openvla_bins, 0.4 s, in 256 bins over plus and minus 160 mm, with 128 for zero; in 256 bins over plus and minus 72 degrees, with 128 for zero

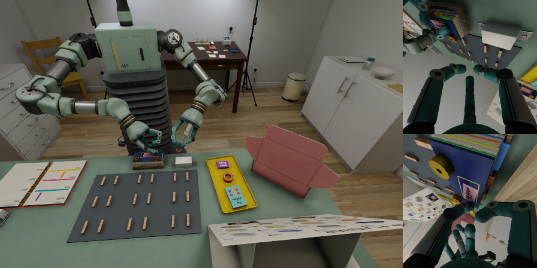R -197 74 797, 62 76 20, 35 -50 79, 10, tips 0 1 146, 16 10 109, -16 10 109. L -90 37 746, -47 87 -11, 63 42 65, 18, tips 0 17 146, 15 -9 146, -15 -9 147. Base. Camera 627, 1 -77 -64

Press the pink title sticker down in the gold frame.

126 128 128 128 128 128 17 128 127 129 128 128 128 128 128 128 128 128 128 128 128 128 32 128 128 128 128 128 128 128 128 128 128 128 128
